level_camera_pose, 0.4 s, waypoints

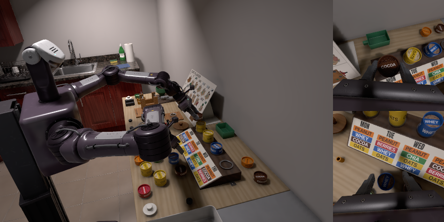R 0 648 862, 38 86 34, 67 0 -74, 71. L 132 579 1066, 63 77 -11, -17 -1 -99, 55. Base. Camera 735, -3 45 89, 100 7 0
R500662465538586534567500426071 L533645517563577489483499401055 B500500500

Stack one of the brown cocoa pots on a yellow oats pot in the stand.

R496666465537586534568500427071 L538648517563577490484500401050
